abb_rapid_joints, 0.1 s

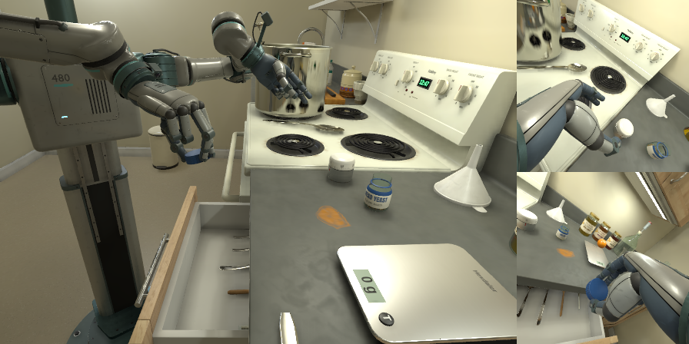R joints 119 26 76 110 48 59 -124, 528 111 295, 23 17 -96, 83 47 29, 33, tips 15 20 122, 24 69 123, 6 67 123, -8 28 64, -17 31 56. L joints 101 99 103 139 -2 143 -74, 421 440 343, 77 18 -61, 40 -88 25, 75, tips 15 -3 122, 23 -93 122, 6 -93 123, -8 -31 78, -19 -32 71. Torso joints 774. Camera 967 -77 489, -73 53 -44, 58 82 3
T_ROB_R: MoveAbsJ [118.8,25.6,75.8,109.6,48.4,59.4,-124.1], vmax, fine, tool0;
T_ROB_R: g_MoveTo 33.1;
T_ROB_R: Set_thumb [15.0,20.0,121.8];
T_ROB_R: Set_index [24.4,69.2,123.2];
T_ROB_R: Set_middle [6.2,67.1,122.6];
T_ROB_R: Set_ring [-7.8,28.3,64.1];
T_ROB_R: Set_little [-17.2,31.3,56.2];
T_ROB_L: MoveAbsJ [100.7,99.3,103.5,138.6,-2.2,142.9,-74.0], vmax, fine, tool0;
T_ROB_L: g_MoveTo 74.7;
T_ROB_L: Set_thumb [15.2,-3.0,122.5];
T_ROB_L: Set_index [23.3,-92.9,121.9];
T_ROB_L: Set_middle [6.3,-92.5,122.9];
T_ROB_L: Set_ring [-8.5,-31.2,78.3];
T_ROB_L: Set_little [-18.6,-32.1,70.6];
Set_torso [774.1];

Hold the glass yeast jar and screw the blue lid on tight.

T_ROB_R: MoveAbsJ [120.9,30.1,74.7,113.0,48.8,60.5,-124.7], vmax, fine, tool0;
T_ROB_R: g_MoveTo 18.5;
T_ROB_R: Set_thumb [18.0,50.5,111.6];
T_ROB_R: Set_index [21.9,51.8,119.1];
T_ROB_R: Set_middle [5.4,52.8,117.5];
T_ROB_R: Set_ring [-7.9,28.3,63.1];
T_ROB_R: Set_little [-16.8,31.4,56.6];
T_ROB_L: MoveAbsJ [95.2,90.5,103.4,135.2,-17.2,154.2,-76.3], vmax, fine, tool0;
T_ROB_L: g_MoveTo 75.8;
T_ROB_L: Set_thumb [15.1,-2.1,122.3];
T_ROB_L: Set_index [23.4,-93.3,121.8];
T_ROB_L: Set_middle [6.8,-93.4,123.0];
T_ROB_L: Set_ring [-9.0,-31.3,78.1];
T_ROB_L: Set_little [-18.1,-32.3,71.1];
